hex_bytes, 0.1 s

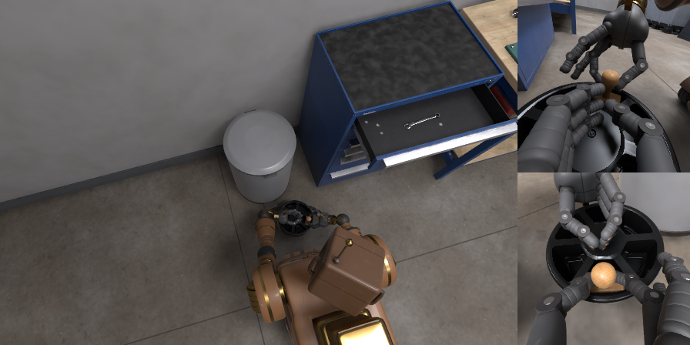R 266 1814 380, -73 67 16, 22 0 98, 17, tips 0 -18 144, 23 77 145, 0 17 146, -23 78 145. L 198 1811 390, 95 30 -1, 1 -7 -100, 0, tips 0 10 145, 23 -8 147, 0 -8 146, -23 -6 146. Camera 1975, -3 93 36, 100 3 0

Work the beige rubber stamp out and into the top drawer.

800800800800800800FAA8008008008008008008008008008008008007EB80180E800800800FFF800800800800800800800800800800800800
